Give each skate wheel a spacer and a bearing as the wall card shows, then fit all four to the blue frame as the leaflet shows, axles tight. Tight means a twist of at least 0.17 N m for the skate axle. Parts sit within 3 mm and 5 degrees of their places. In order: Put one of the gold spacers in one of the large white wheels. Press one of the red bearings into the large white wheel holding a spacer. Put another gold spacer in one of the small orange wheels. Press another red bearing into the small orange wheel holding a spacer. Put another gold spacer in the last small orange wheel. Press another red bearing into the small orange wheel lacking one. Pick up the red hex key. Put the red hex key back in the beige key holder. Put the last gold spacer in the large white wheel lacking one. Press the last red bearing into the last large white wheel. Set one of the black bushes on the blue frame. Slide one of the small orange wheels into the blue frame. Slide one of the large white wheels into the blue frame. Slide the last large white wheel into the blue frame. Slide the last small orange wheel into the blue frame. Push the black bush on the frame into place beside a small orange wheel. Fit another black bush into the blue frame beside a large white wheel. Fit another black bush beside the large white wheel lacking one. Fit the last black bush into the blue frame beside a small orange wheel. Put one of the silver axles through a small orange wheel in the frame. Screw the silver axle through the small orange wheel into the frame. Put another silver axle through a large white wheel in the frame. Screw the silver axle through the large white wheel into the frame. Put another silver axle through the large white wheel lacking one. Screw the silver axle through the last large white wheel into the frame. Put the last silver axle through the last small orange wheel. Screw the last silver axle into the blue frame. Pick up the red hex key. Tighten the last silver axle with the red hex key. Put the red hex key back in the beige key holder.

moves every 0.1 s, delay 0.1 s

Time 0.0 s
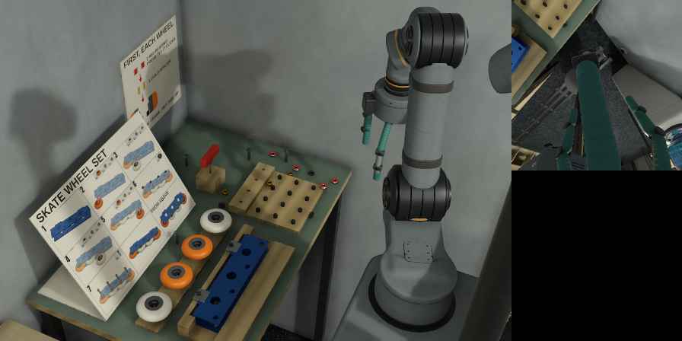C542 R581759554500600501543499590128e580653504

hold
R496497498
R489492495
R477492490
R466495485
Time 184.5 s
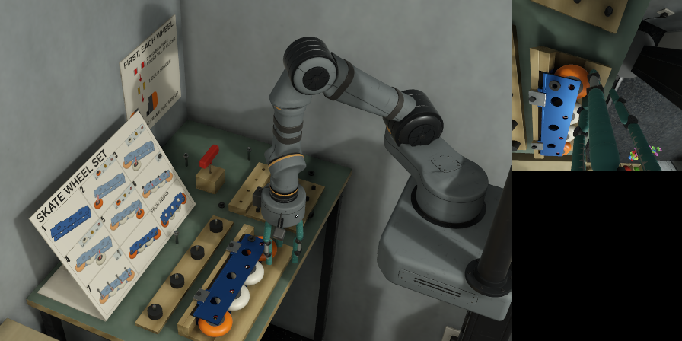C542 R522819535500600500582500557056e532687537

R497481501500496500500e510484504
R483479508500491500500
R471481515500485500500
R465487517500483500500
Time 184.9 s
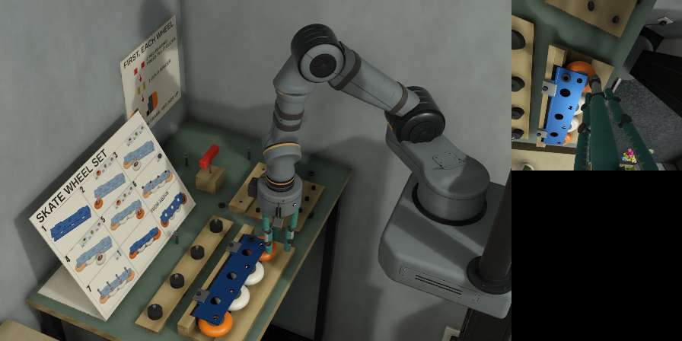C542 R518811537500600501576500565031e535681539

R465493516500483500500
R475499512500483500500
R485503507500483500500
R493503504501489500500
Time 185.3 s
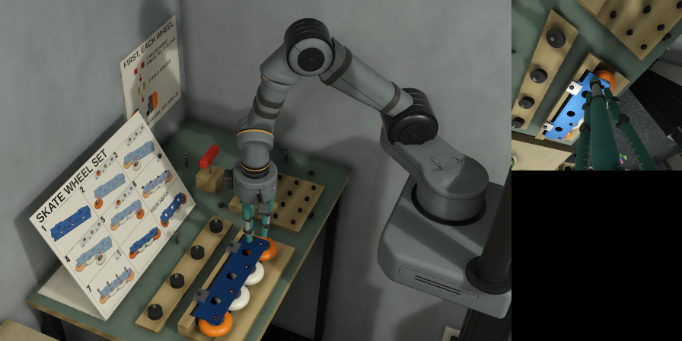C542 R505808543500600500557500582029e531681544

hold
R500500500500500501500
hold
R500500500
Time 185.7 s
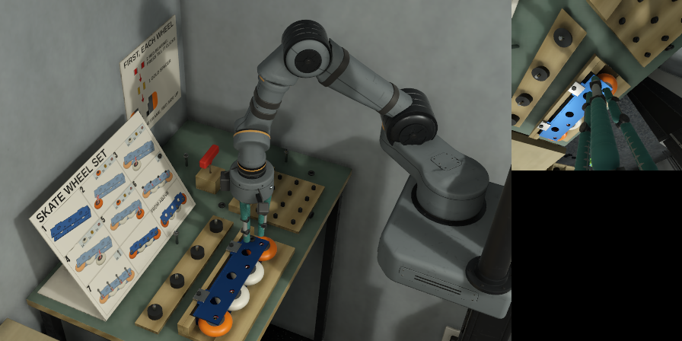C542 R504809544500600500552500586029e530682545

R500501500
R500505499
R500508499
R500508500
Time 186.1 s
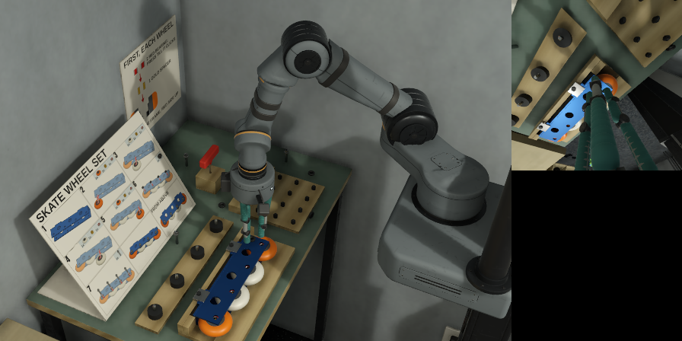C542 R504810544500600500552500586029e530683545

R499507500
R500505500
hold
R500500500
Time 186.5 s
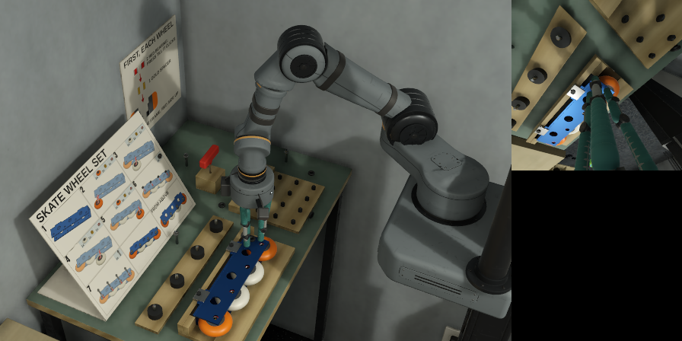C542 R504813544500600500552500586029e528685545

hold
R500500500500500500471
hold
hold
hold
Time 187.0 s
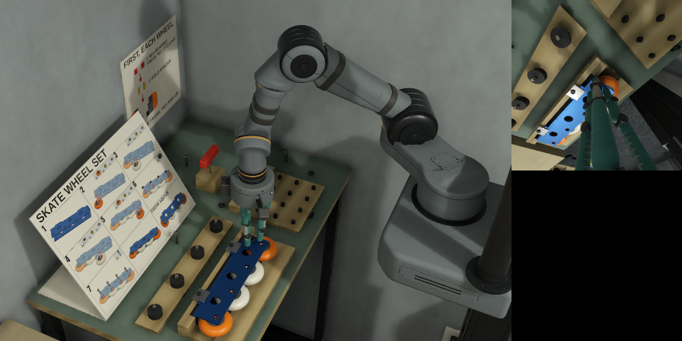C542 R504813544500600500552500586021e528685545

hold
hold
hold
hold
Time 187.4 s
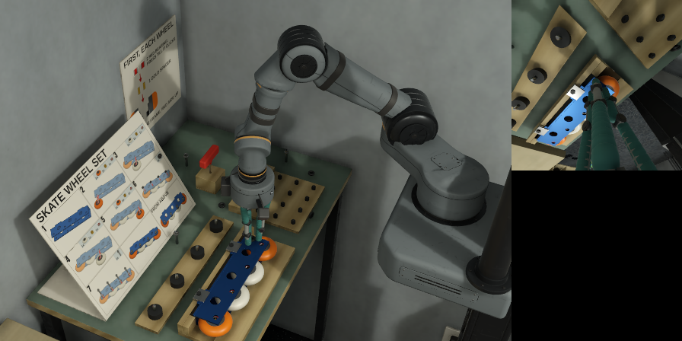C542 R504813544500600500552500586017e528685545

R500498500500503500500
R501493499500507500500
R505490498500511500500
R510491496500514500500
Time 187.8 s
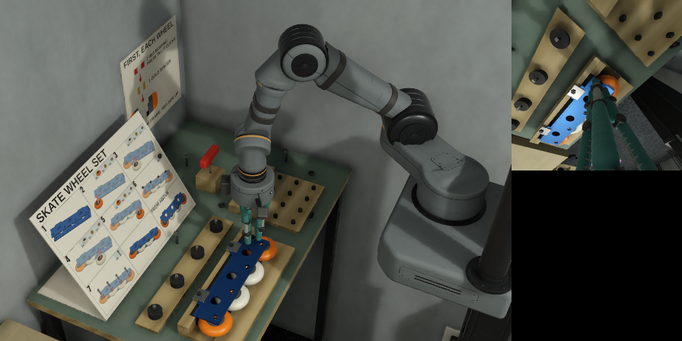C542 R504812543499600500556500583017e529684544

R512495494500516500500
R513500494500516499500
R509504496500514499500
R504507498500513500500
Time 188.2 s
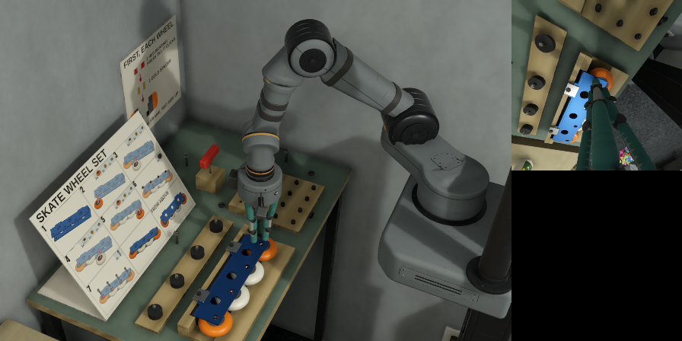C542 R509809541500600500573500568017e532681543

R502506499500510500500
R501503500
R500501500500501500500
R500500500
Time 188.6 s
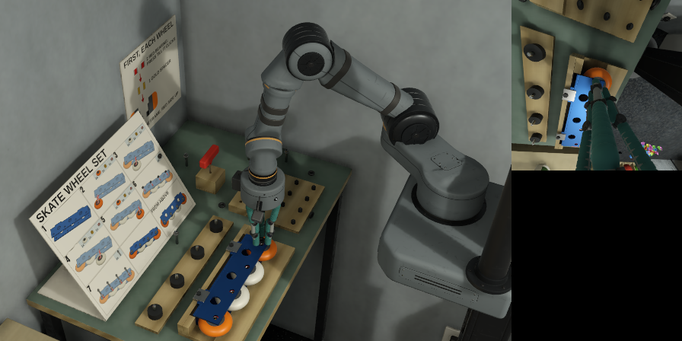C542 R510811541500600500582500557017e531682542

hold
R500501500
R500503500
R500504500
R500503500
